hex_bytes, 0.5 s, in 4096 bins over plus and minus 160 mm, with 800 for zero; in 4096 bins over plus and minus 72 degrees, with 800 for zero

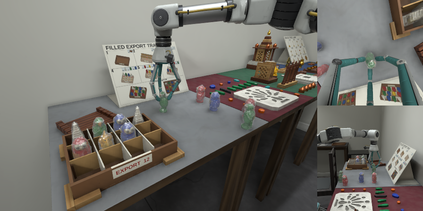R 17 253 643, 0 100 0, -97 0 26, 34, tips 0 -23 199, 22 12 199, -19 11 200. Base. Camera 320, 0 41 91, 100 1 0

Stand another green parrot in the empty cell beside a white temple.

9587F83F88077FC610E3A8008058037EC7FD800800800800800800800
